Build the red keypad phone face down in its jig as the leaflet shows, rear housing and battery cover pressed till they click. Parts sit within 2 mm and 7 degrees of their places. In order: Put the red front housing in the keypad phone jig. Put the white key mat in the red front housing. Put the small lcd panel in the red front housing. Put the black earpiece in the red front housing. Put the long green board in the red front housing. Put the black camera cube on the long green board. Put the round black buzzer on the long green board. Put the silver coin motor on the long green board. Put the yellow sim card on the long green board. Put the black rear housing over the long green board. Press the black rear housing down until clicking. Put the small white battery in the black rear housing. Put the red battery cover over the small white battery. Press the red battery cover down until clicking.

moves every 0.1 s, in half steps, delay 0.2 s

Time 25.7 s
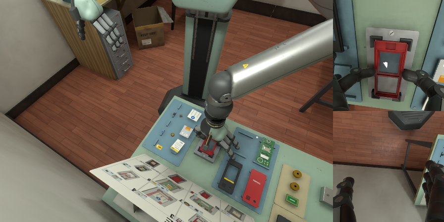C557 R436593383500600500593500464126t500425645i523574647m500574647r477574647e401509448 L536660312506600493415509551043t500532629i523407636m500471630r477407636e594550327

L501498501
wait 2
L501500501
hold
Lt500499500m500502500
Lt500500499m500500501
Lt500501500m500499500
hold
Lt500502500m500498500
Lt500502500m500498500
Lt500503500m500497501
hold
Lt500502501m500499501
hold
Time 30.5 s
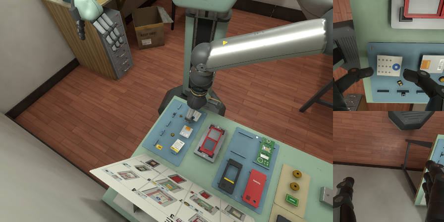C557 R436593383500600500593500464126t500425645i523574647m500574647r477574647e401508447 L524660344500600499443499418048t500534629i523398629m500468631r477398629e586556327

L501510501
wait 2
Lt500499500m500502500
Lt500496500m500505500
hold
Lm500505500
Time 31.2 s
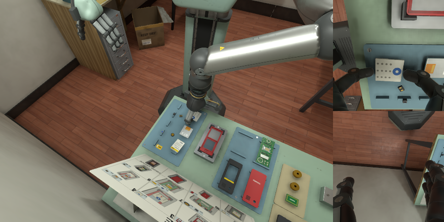C557 R436593383500600500593500464126t500425645i523574647m500574647r477574647e401508447 L523663344500600498443499418048t500533629i523398629m500468631r477398629e586558327

Lt500496500m500505500
Lt500498500m500501500
Lt500497499i500501501m500502499r500501501
L503498500i500502502r500502502
L503494500m500503499
L503486500i500503503r500503503
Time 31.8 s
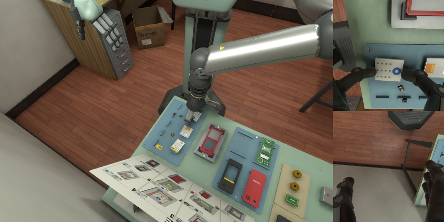C557 R436593383500600500593500464126t500425645i523574647m500574647r477574647e401508447 L523662344500600498443499418040t500530629i523398629m500472631r477398629e586557327

L503474500i500504503r500504503
L509460492i500504504r500504504
L518450478501498499500i500505504r500505504
L532458458503496497500
L548472439504496499500
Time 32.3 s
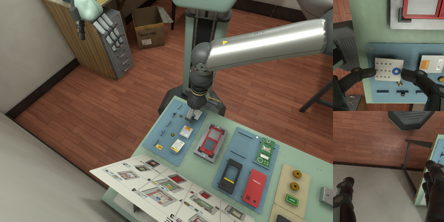C557 R436593383500600500593500464126t500425645i523574647m500574647r477574647e401508447 L525656342500600498444499417040t500530629i523402633m500472631r477402633e589552327

L555490430506496498500
L558504427506496498500e545488506
L549518438503496497500
L537526451501496499500
L522530473
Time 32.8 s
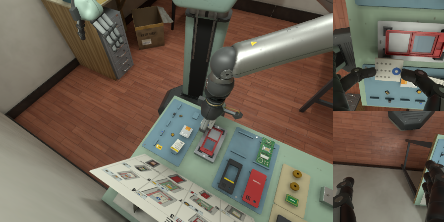C557 R436594383500600500593500464126t500425645i523574647m500574647r477574647e401509448 L538652325502600503447504415040t500530629i523406636m500472631r477406636e602549328

L512528489
L503516497
hold
hold
hold
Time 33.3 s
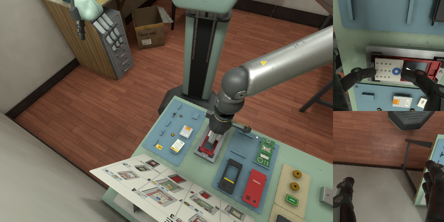C557 R436593383500600500593500464126t500425645i523574647m500574647r477574647e401509448 L541658320503600504448505415040t500530629i523406636m500472631r477406636e603552328

hold
L500500503
L500502503500498497500
L500504503
L500504503500500500500
L501504501
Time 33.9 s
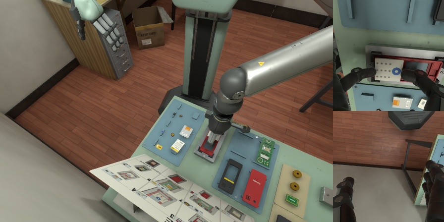C557 R436593383500600500593500464126t500425645i523574647m500574647r477574647e401509448 L541659320504600504449505414040t500530629i523406636m500472631r477406636e602552328

hold
L501498501
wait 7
L501498499
hold
L501500501
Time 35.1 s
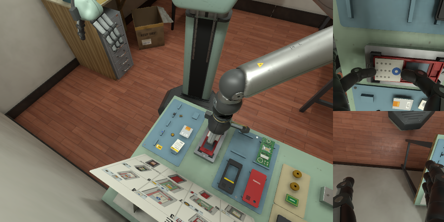C557 R436593383500600500593500464126t500425645i523574647m500574647r477574647e401509448 L541660320504600504448505414040t500530629i523406636m500472631r477406636e602552328

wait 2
Li500501501m500503499r500501501
Lt500499500m500501500
Lt500501500i500500499m500500501r500500499
Li500500499m500499500r500500499
Li500499499r500499499
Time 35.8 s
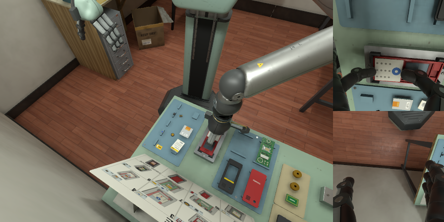C557 R436593383500600500593500464126t500425645i523574647m500574647r477574647e401509448 L541660320504600504448505414040t500530629i523406636m500472631r477406636e602552328

Lt500502500m500498500
Lt500503500m500497500
Lt500504500m500497500
Lm500497500
Lt500503500m500497500
Lt500501500
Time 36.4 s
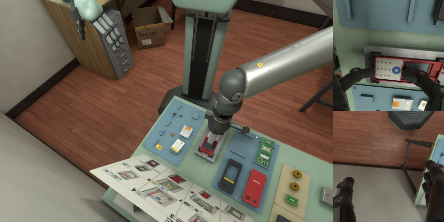C557 R436593383500600500593500464126t500425645i523574647m500574647r477574647e401509448 L541660320504600504448505414045t500533629i523406635m500469631r477406635e602552328

Li500498499m500499500r500498499
Lt500499500i500495497m500501500r500495497
Li500494495r500494495
Li500495496r500495496
Li500497497m500499500r500497497
L500490500m500499500
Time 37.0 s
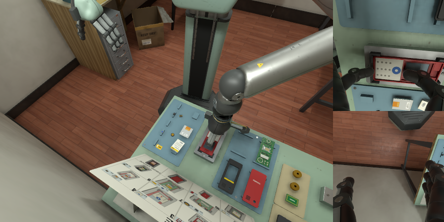C557 R436593383500600500593500464126t500425645i523574647m500574647r477574647e401509448 L541660320504600504448505414048t500534629i523402633m500468631r477402633e602553328

L497476503i500497497r500497497
L480464504i500496496r500496496
L455462510499500501500i500497498r500497498
L431470513497500503500
L414486517496500504500i500496497r500496497
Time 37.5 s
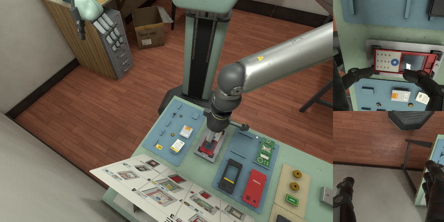C557 R436593383500600500593500464126t500425645i523574647m500574647r477574647e401509448 L536653321503600503448504414048t500533629i523400632m500468631r477400632e599550327

L410504518i500498498r500498498
L421516516497500503500
L444522512497500503500
L473526508i500498498r500498498
L490520504i500497497r500497497
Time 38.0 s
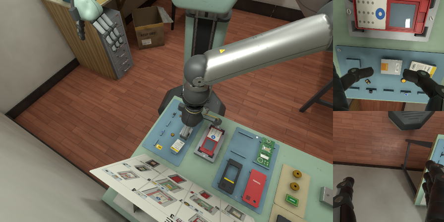C557 R435594383500600500593500464126t500425645i523574647m500574647r477574647e401509448 L515655325501600501448501414048t500533629i523400631m500468631r477400631e581553327

hold
L501500501499500501500
hold
L503500500
L503506500
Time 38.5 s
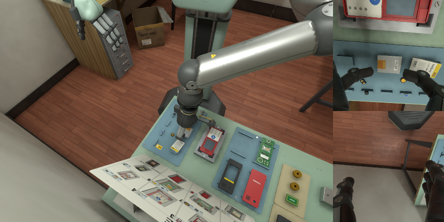C557 R436593383500600500593500464126t500425645i523574647m500574647r477574647e401509448 L513658325500600500448500414048t500533629i523400631m500468631r477400631e579554327

L503516500497500500500
L501522501
L501520501
L501512501
hold
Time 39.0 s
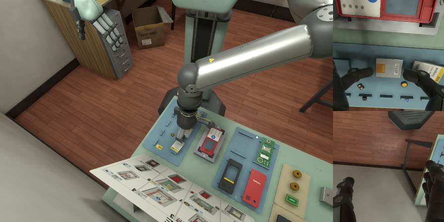C557 R436593383500600500593500464126t500425645i523574647m500574647r477574647e401509448 L513662325501600499448499414048t500533629i523400631m500468631r477400631e579557328

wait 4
L503498500
hold
hold
Lt500501501i500498498m500501500r500498498
Lt500497500m500504500
Lt500496500m500505500
Lm500505500
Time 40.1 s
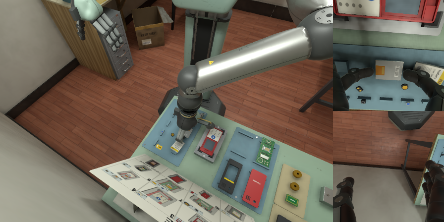C557 R436593383500600500593500464126t500425645i523574647m500574647r477574647e401509448 L513663325500600499448499414047t500533629i523400632m500468631r477400632e579557328

Lt500496500m500505500
Lt500494500m500505500
Lt500498499i500498498m500502499r500498498
L503498500i500500499r500500499
L503496500i500501500r500501500
L503488500e500488500
L503476500e501480499
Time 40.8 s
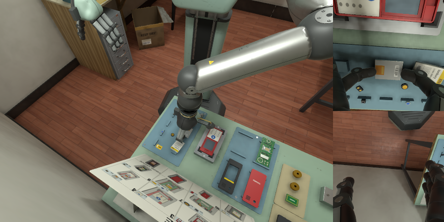C557 R436593383500600500593500464126t500425645i523574647m500574647r477574647e401509448 L514662325501600499448499414040t500530629i523402634m500472631r477402634e579557328

L513458494
L529444485
L550448466
L574474451
L581500444503500500500i500496497r500496497
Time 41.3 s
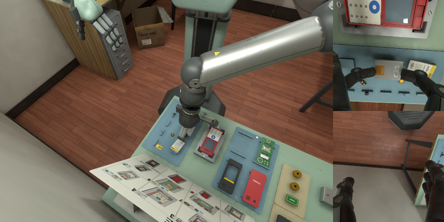C557 R436593383500600500593500464126t500425645i523574647m500574647r477574647e401509448 L517653322500600498448499414040t500530629i523406636m500472631r477406636e586550327

L574522448
L550534466
L528534483
L509522495
L503510500
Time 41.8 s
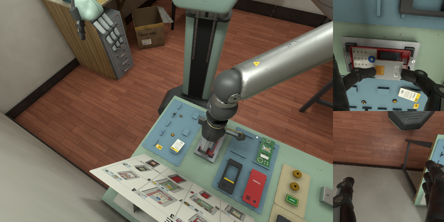C557 R436593383500600500593500464126t500425645i523574647m500574647r477574647e401509448 L534656310500600500448500414040t500530629i523403634m500472631r477403634e598552327

hold
hold
hold
L501500501
L501502501500500497500
L501504501
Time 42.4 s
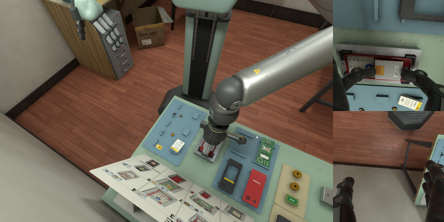C557 R436593383500600500593500464126t500425645i523574647m500574647r477574647e401509448 L535659309500600500448500414040t500530629i523402633m500472631r477402633e597553327

L501504501
L501502501
L501502501
hold
L501498501
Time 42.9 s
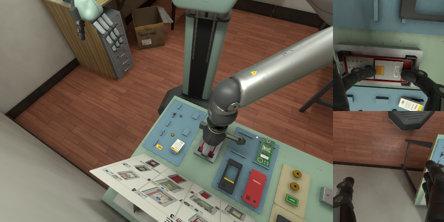C557 R436593383500600500593500464126t500425645i523574647m500574647r477574647e401509448 L535660309502600500448501414040t500530629i523402633m500472631r477402633e596553327

hold
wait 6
L500496503
L500498503
L501502501
hold
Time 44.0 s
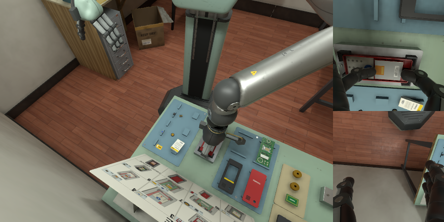C557 R436593383500600500593500464126t500425645i523574647m500574647r477574647e401509448 L535659309502600500448501414040t500530629i523402633m500472631r477402633e596553327

L501500501
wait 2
Lt500499500m500502499
Lt500499500m500501500
Lt500501500m500499500
hold
Lt500502500m500498500
Lt500503500m500498500
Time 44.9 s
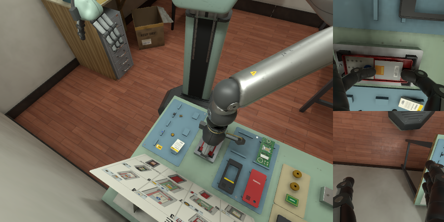C557 R436593383500600500593500464126t500425645i523574647m500574647r477574647e401509448 L535660309502600500448501414041t500530628i523402633m500471631r477402633e596553327

Lt500504500m500497500
hold
Lt500504501
hold
hold
Lt500503501
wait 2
L500486503t500496501i500495496m500503500r500495496
L497470508500494500500t500492501m500506500
L487462519500472500500t500489500m500510500
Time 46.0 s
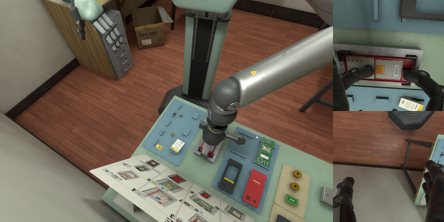C557 R436593383500600500593500464126t500425645i523574647m500574647r477574647e401509448 L535660309502600500448501414048t500534628i523402633m500468631r477402633e596553327

L480462531500450500500t500489500m500511500
L476474537500440500500t500492500
Re502498496 L475486538500436500500t500500499i500499499m500501499r500499499e480496499
Re502498496 L477496534500436500500t500504500i500498498m500501500r500498498e476490497
L478496533500436500500t500501500m500504500e480502499
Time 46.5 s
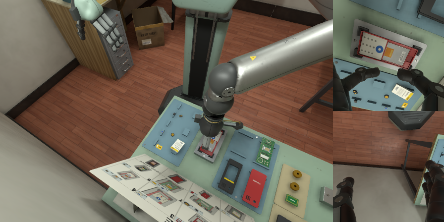C557 R436593383500600500593500464126t500425645i523574647m500574647r477574647e401509448 L530652316501600500484500401025t500522629i523399631m500480631r477399631e595551327

L481498533501438501500t500497500e486508499
L480498531501436501500t500494500e480496499
L481500530500436500500t500494500e479496500
L483500529500436500500m500501500e484506500
L481498530501436501500t500500499i500499499m500502499r500499499e483512499
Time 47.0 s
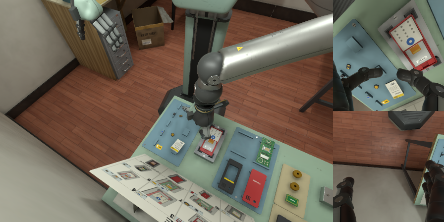C557 R436593383500600500593500464126t500425645i523574647m500574647r477574647e401509448 L524651324500600500542500409020t500521629i523400631m500483630r477400631e590551327

L481498530501436501500t500500499i500498498m500501500r500498498e480500499
L483498529500436500500e479498500
L481498527499438501500t500499500i500499499m500502500r500499499e479506500
L480500531500436503500i500497497m500500501r500497497e482512500
L481502533501436501500t500498500i500496496m500499500r500496496e477496501
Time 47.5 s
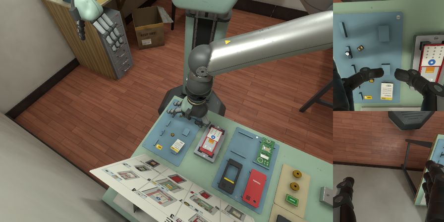C557 R436593383500600500593500464126t500425645i523574647m500574647r477574647e401509448 L518651332499600500586501449017t500519628i523400632m500485630r477400632e585552327

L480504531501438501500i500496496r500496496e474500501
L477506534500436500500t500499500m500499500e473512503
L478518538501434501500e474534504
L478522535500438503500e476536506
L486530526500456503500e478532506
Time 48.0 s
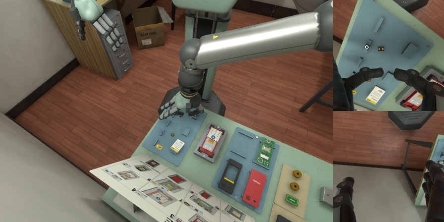C557 R436594383500600500593500464126t500425645i523574647m500574647r477574647e401509448 L512653341498600500600502506016t500518629i523401632m500484630r477401632e579555327

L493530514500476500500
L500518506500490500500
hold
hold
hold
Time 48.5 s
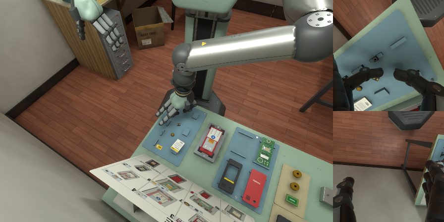C557 R436593383500600500593500464126t500425645i523574647m500574647r477574647e401509448 L509659345497600499594503535016t500518629i523401632m500484631r477401632e576560328

hold
L499488496
L497480487
L493480471500510500500
L490488455500520500500
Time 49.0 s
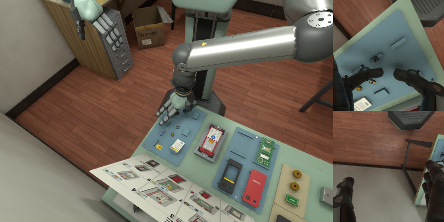C557 R436593383500600500593500464126t500425645i523574647m500574647r477574647e401509448 L508658344497600499594503534016t500518629i523401632m500484631r477401632e576559328

L488498447501524501500
L489506448501524501500
L494514466499518501500
L497516484499510501500
L500512497
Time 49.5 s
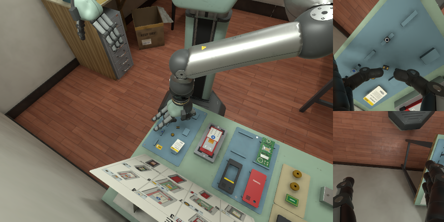C557 R436593383500600500593500464126t500425645i523574647m500574647r477574647e401509448 L505657332497600500598503517016t500518629i523401632m500484631r477401632e575557328

hold
hold
L503498500
L503500500
L503510500
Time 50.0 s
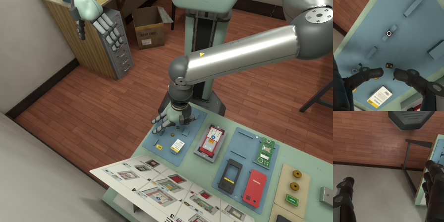C557 R436593383500600500593500464126t500425645i523574647m500574647r477574647e401509448 L505659331497600500599503514016t500518629i523401632m500484631r477401632e574558328

L504520502499498499500
L503522503
L501518501
hold
hold
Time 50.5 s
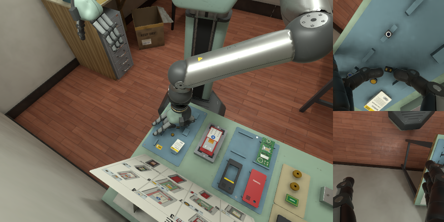C557 R436593383500600500593500464126t500425645i523574647m500574647r477574647e401509448 L505664331497600499599503515016t500518629i523401632m500484631r477401632e573561329

hold
Lt500497500m500503500
Lt500495500m500505500
hold
Lt500496500m500505500
Lt500497500m500505500
Lt500500499i500497497m500502498r500497497
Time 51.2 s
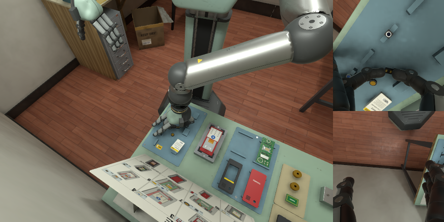C557 R436593383500600500593500464126t500425645i523574647m500574647r477574647e401509448 L505664331497600499599503515008t500514629i523401632m500488631r477401632e573561329

Li500499499m500502498r500499499
L501498501
L501488501t500499499i500499499m500503499r500499499
L501474501
L507456493500506500500e512468495
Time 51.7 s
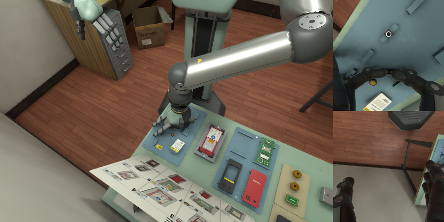C557 R436593383500600500593500464126t500425645i523574647m500574647r477574647e401509448 L505664331497600499599503515008t500515629i523403634m500489631r477403634e573560329

L519440483500516500500e517454493
L539440463500530500500e539452492
L559462440500542500500e552462492
L574484424501550499500e554472495
L579496417501554499500i500498498r500498498e553480496
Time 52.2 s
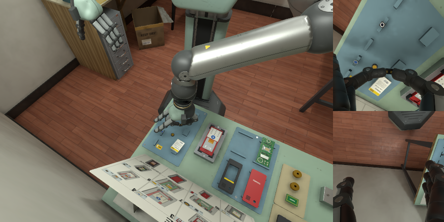C557 R436593383500600500593500464126t500425645i523574647m500574647r477574647e401509448 L510651325497600499600503499008t500515629i523404635m500489631r477404635e582550327

L571506424500550500500e540486500
L565524435499540499500e527500497
L548532452499528499500e513510497
L528536475500516500500e501516499
L510526491500508500500
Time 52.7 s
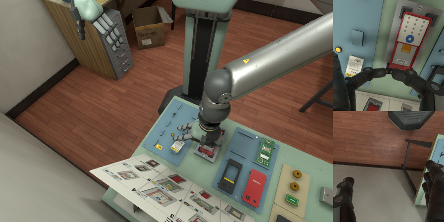C557 R436593383500600500593500464126t500425645i523574647m500574647r477574647e401508448 L529654305499600501590502457008t500515629i523406636m500489631r477406636e592548327

L504512499
hold
hold
hold
hold
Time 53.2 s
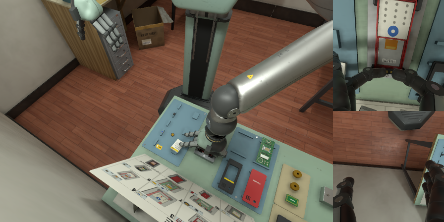C557 R436593383500600500593500464126t500425645i523574647m500574647r477574647e401509448 L531658303499600501588502452008t500515629i523406637m500489631r477406636e591549327

hold
L500498503
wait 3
L501500501500502500500
L500504503499506501500
L500504503499506501500
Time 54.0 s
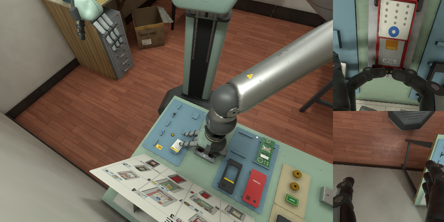C557 R436593383500600500593500464126t500425645i523574647m500574647r477574647e401509448 L531658303499600501588502452008t500515629i523406637m500489631r477406636e591549327

L501502501
L501502501
hold
L501502501
L501498501
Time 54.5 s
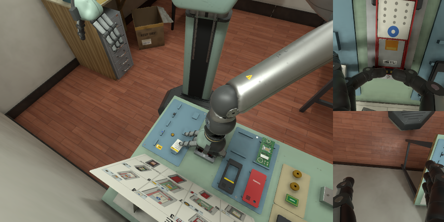C557 R436593383500600500593500464126t500425645i523574647m500574647r477574647e401509448 L531660303499600501586502450008t500514629i523406637m500489631r477406636e591550327

hold
hold
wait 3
Lt500499500i500497498m500502499r500497498
Lt500499500i500499500m500501500r500499500
Lt500501500m500499500
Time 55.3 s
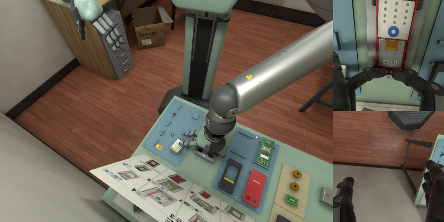C557 R436593383500600500593500464126t500425645i523574647m500574647r477574647e401509448 L531659303499600501586502450008t500515629i523406637m500489631r477406636e591550327

hold
Lt500502500i500501501m500498500r500501501
Lt500502500i500500501m500498500r500500501
Lt500503500m500497500
Lt500503500m500498500
